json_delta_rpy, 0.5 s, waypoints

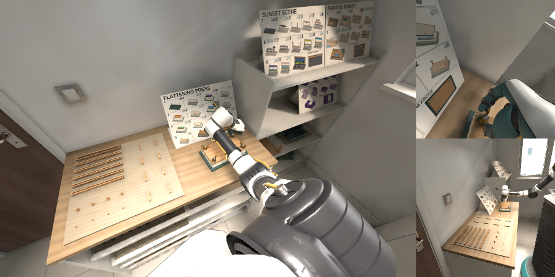R 462 -575 80, 20 -6 -98, -27 -96 0, 16, tips 1 33 122, 23 59 125, 11 67 127, -10 41 62, -22 40 56. Base. Head -40 46. Camera 58 -57 707, 53 -44 -73, -64 -77 0

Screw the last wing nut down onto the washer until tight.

{"arm": {"position": {"x": -5.8, "y": 2.4, "z": -2.8}, "rotation": {"roll": -1.3, "pitch": 6.4, "yaw": 21.7}, "grip": 0.24, "thumb": {"thumb_x": 12.9, "thumb_y": -5.2, "thumb_z": 1.5}, "index": {"index_x": 0.0, "index_y": 5.5, "index_z": 0.6}, "middle": {"middle_x": -3.8, "middle_y": -1.5, "middle_z": -2.0}, "ring": {"ring_x": 0.0, "ring_y": 0.0, "ring_z": 2.3}, "little": {"little_x": 0.1, "little_y": -0.3, "little_z": 3.1}}, "base": {"forward": 0.0, "left": 0.1, "turn_left": 0.0}}
